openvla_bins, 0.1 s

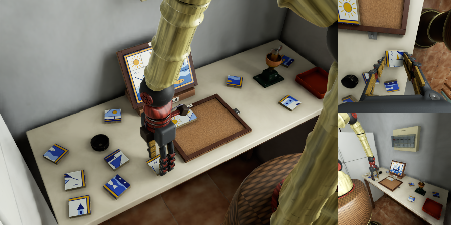R -29 140 986, 0 70 72, 60 57 -56, 56. Camera 1663, 0 -70 -72

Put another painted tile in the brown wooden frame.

135 117 133 128 129 129 96
